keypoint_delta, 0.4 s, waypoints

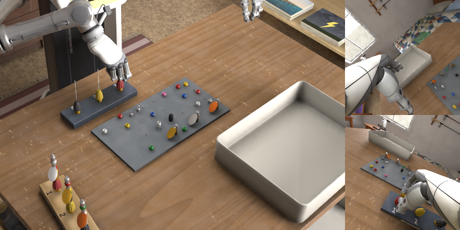R -108 1132 1338, 14 98 10, 67 -2 -75, 1, tips 18 38 122, 19 64 124, 7 48 72, -10 45 64. L 215 880 1365, 0 100 0, -56 0 83, 104, tips 9 10 133, 25 -112 135, 6 -113 135, -11 -113 131. Camera 1203, 3 69 72, 100 -5 0

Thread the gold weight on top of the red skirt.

R500500500497500503503499497t500499500i500501500m500500500r500500500 L500500500500500500500500500
